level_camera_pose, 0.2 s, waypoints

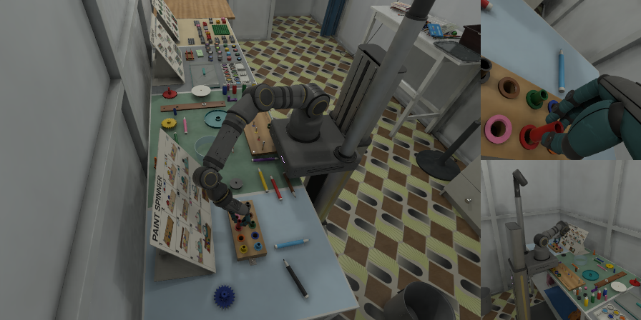R 34 785 427, 1 99 -12, 96 -4 -28, 8, tips 13 29 104, 20 49 105, 6 49 105. Base. Camera 858, 4 74 67, 100 -5 0
R509696357501599488596496472008t500500500i500500500m500500500 B500500500

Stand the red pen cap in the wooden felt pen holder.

R509701357501599488596496472000t501510497i499495498m500495498
